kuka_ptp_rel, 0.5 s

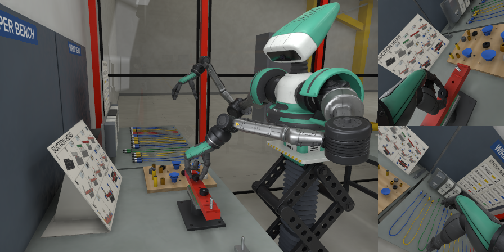R joints 13 58 40 114 67 -108 2, 376 -481 305, 1 0 -100, 100 0 1, 96, tips 15 -12 123, 21 106 124, 4 106 125, -13 107 122, -28 104 102. L joints 67 60 -74 121 55 -58 35, 464 124 100, 1 -1 -100, -87 50 -1, 10, tips 13 -30 123, 18 -66 125, 6 -44 70, -10 -41 62, -22 -40 56. Torso joints 310. Base. Camera 687 1006 463, -21 -96 -20, -98 22 1

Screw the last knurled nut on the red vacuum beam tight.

R: PTP_REL {A1 0.02, A2 0.02, A3 -0.05, A4 -0.02, A5 0.00, A6 0.02, A7 0.01}
L: GRIP(0.0)
L: SET_thumb({thumb_x -4.7, thumb_y -5.7, thumb_z 1.5})
L: SET_index({index_x 5.0, index_y 4.7, index_z 0.2})
